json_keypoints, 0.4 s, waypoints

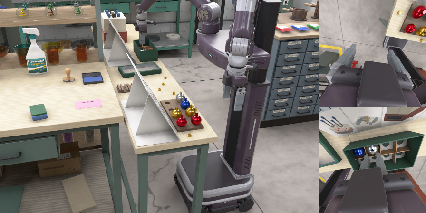R 347 -617 113, 0 -1 -100, 0 -100 1, 22. L 239 499 226, 0 0 -100, 0 -100 0, 94. Base. Camera 834 1522 841, -24 -84 -49, -96 27 2
{"right": {"points": [347.1, -615.4, 232.8, 347.3, -595.8, 112.5, 347.2, -637.7, 113.0]}, "left": {"points": [238.9, 498.6, 345.5, 238.7, 441.5, 225.5, 238.8, 555.5, 225.5]}, "base": [0.0, 0.0, 0.000]}

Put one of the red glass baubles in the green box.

{"right": {"points": [346.6, -615.5, 238.8, 346.6, -595.5, 118.6, 346.5, -637.3, 119.0]}, "left": {"points": [239.0, 498.5, 345.6, 238.8, 441.4, 225.7, 238.8, 555.4, 225.6]}, "base": [0.0, 0.2, 0.000]}
